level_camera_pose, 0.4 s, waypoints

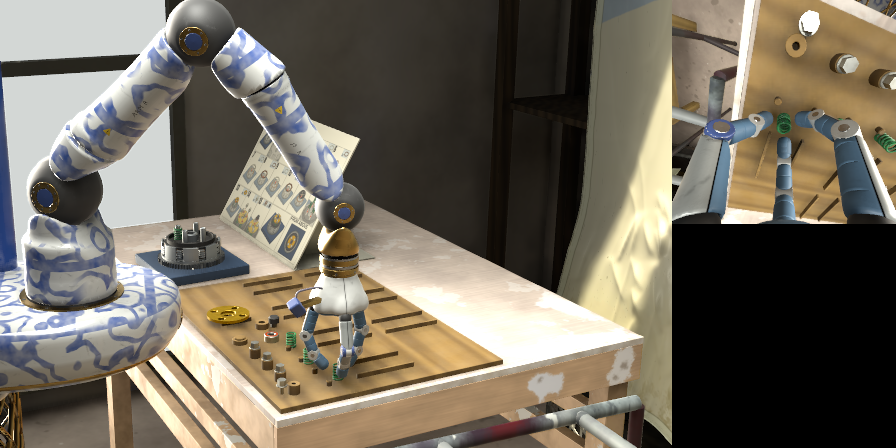R 8 670 1497, 0 100 0, -26 0 97, 30, tips 0 -23 147, 20 11 147, -20 12 146. Base. Camera 708, 0 29 96, 100 -1 0
R502668624500600500474500597030t500500500i500500500m500500500 B500500500

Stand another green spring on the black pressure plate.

R502668624500600500474500597024t500505500i497498500m503498500
